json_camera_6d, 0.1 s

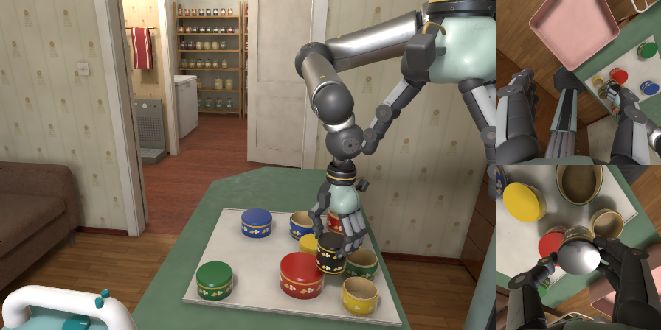R 192 170 728, -1 94 34, 64 27 -72, 60, tips 0 -39 144, 23 31 146, 0 39 146, -23 32 147. L 206 -8 367, 0 93 36, -63 -28 73, 126, tips 0 76 145, 23 -74 147, 0 -74 147, -23 -74 147. Base. Camera 564, 0 -93 -36
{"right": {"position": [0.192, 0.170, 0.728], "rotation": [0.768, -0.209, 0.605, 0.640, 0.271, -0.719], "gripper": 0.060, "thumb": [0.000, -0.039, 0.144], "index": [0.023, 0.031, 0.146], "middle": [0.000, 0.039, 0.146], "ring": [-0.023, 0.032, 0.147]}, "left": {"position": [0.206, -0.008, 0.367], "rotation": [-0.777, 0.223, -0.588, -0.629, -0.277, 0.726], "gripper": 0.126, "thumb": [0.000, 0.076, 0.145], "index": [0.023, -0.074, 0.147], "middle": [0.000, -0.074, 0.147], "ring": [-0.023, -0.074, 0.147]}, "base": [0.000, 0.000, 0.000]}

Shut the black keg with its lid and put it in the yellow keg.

{"right": {"position": [0.234, 0.183, 0.695], "rotation": [0.771, -0.214, 0.600, 0.637, 0.269, -0.723], "gripper": 0.045, "thumb": [0.000, -0.013, 0.138], "index": [0.023, 0.020, 0.144], "middle": [0.000, 0.022, 0.144], "ring": [-0.023, 0.019, 0.143]}, "left": {"position": [0.206, -0.007, 0.367], "rotation": [-0.777, 0.222, -0.589, -0.629, -0.278, 0.726], "gripper": 0.126, "thumb": [0.000, 0.076, 0.145], "index": [0.023, -0.074, 0.147], "middle": [0.000, -0.074, 0.147], "ring": [-0.023, -0.074, 0.147]}, "base": [0.000, 0.000, 0.000]}
